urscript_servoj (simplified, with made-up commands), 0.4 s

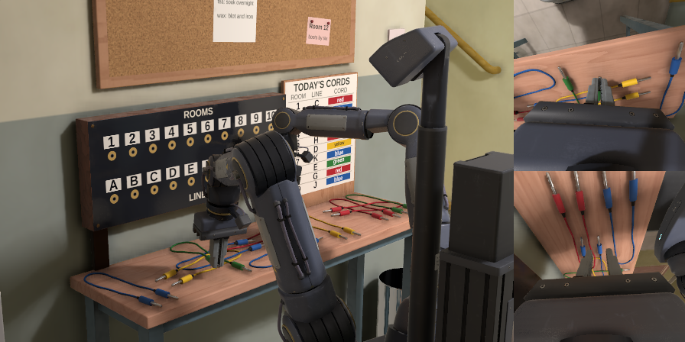R joints -16 25 2 73 -6 83 -72, 496 -108 97, 0 26 -97, -100 0 0, 25. L joints -24 9 -2 105 -23 63 15, 420 141 44, 20 -5 -98, 26 97 1, 5. Torso joints 254. Base. Camera -757 1141 630, 70 -67 -24, -69 -72 0
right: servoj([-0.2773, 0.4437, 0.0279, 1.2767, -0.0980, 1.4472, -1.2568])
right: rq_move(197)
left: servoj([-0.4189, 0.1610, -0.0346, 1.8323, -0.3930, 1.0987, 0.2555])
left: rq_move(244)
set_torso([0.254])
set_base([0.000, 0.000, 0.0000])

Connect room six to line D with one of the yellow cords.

right: servoj([-0.2777, 0.4435, 0.0280, 1.2758, -0.0980, 1.4486, -1.2566])
left: servoj([-0.3189, 0.2176, -0.0639, 1.7077, -0.2962, 1.1339, -0.2244])
left: rq_move(255)
set_base([0.000, 0.000, 0.0001])
